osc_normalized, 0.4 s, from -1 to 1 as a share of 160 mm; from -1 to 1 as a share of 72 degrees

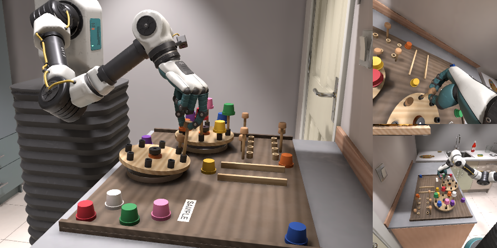R 507 -477 135, -7 -1 -100, 94 -35 -6, 11, tips 15 32 124, 24 59 126, 7 58 125, -10 43 56, -22 42 51. Base. Camera 664 -1267 350, -19 95 -26, 98 20 0

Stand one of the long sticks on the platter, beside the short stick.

[-0.001, -0.001, -0.012, 0.000, 0.000, 0.000, 1.00, 0.003, 0.020, -0.013, 0.000, -0.012, -0.007, -0.004, -0.014, -0.009, 0.000, 0.000, 0.000, 0.000, 0.000, 0.000, 0.000, 0.000, 0.000]
